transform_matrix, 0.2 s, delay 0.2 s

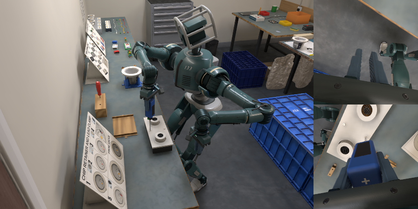R 426 128 229, 0 0 -100, 90 44 0, 42. L 317 420 93, 0 0 -100, -6 -100 0, 16. Base. Camera 950 1037 971, -44 -70 -57, -85 53 0
right matrix: -0.435 0.900 0.002 0.426 0.900 0.435 -0.005 0.128 -0.005 0.000 -1.000 0.229; gripper: 0.042
left matrix: 0.998 -0.063 -0.005 0.317 -0.063 -0.998 0.003 0.420 -0.005 -0.003 -1.000 0.093; gripper: 0.016
base: 0.000 0.000 0.000

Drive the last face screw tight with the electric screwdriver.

right matrix: -0.429 0.903 0.001 0.426 0.903 0.429 -0.005 0.128 -0.005 -0.001 -1.000 0.227; gripper: 0.032
left matrix: 0.998 -0.063 -0.006 0.318 -0.063 -0.998 0.003 0.420 -0.006 -0.003 -1.000 0.092
